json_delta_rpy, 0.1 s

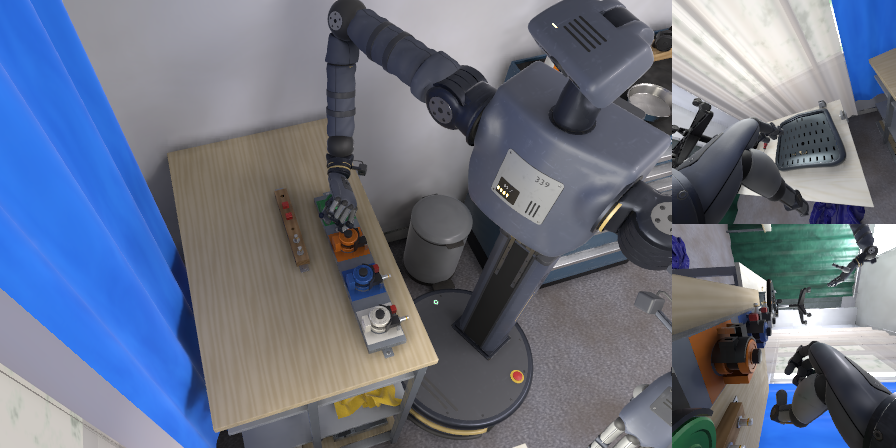R 327 -341 107, 79 13 -59, 6 96 29, 13, tips 17 27 106, 17 68 108, 6 44 74, -10 40 66, -22 39 60. L 380 360 407, 0 0 -100, -100 0 0, 96, tips 15 12 123, 21 -106 124, 4 -106 125, -13 -107 122, -28 -104 102. Base. Camera 809 235 1199, -38 -43 -82, -75 66 0

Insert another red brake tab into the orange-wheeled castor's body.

{"right": {"position": {"x": 1.9, "y": -14.7, "z": -1.7}, "rotation": {"roll": 0.3, "pitch": 4.0, "yaw": -0.3}, "grip": 0.17, "thumb": {"thumb_x": -0.2, "thumb_y": 1.1, "thumb_z": -0.1}, "index": {"index_x": 0.2, "index_y": -1.7, "index_z": 0.0}, "little": {"little_x": 1.2, "little_y": -0.1, "little_z": -0.5}}}
